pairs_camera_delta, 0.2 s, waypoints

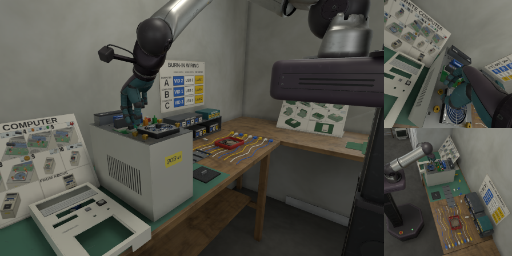R -166 -24 594, 1 96 27, -64 -20 74, 25, tips 15 27 124, 23 67 125, 7 66 125, -10 40 66, -21 39 59. Base. Camera 422, 0 -97 -26

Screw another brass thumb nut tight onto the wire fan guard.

position x=+1 y=+4 z=+0 rotation rx=-0.1 ry=-9.2 rz=-2.4 grip=-1 thumb thumb_x=+0 thumb_y=+0 thumb_z=+0 index index_x=+0 index_y=+0 index_z=+0 ring ring_x=+0 ring_y=+0 ring_z=+0 little little_x=+0 little_y=+0 little_z=-1 | base forward=+0 left=+0 turn_left=+0.0
